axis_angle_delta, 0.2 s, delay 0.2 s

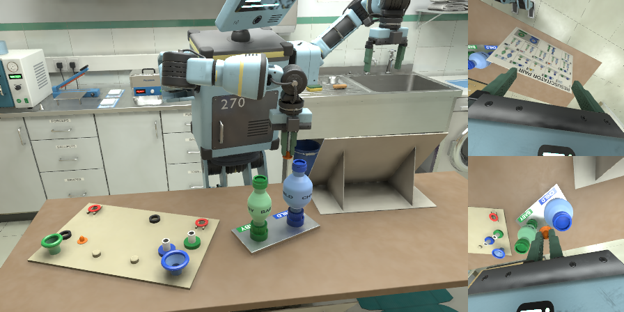R 470 -3 273, -1 -1 -100, 23 97 -1, 13. L 339 391 463, 0 0 -100, 0 100 0, 110. Base. Camera 1298 -424 700, -86 27 -43, 30 95 -1

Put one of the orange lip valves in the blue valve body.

right position: 0.5 3.8 -1.3; rotation: 0.78 -0.61 0.11 0.2; gripper: 1.0
left position: 0.0 0.0 0.0; rotation: -0.79 0.61 0.02 0.1
base: 0.0 0.0 0.0
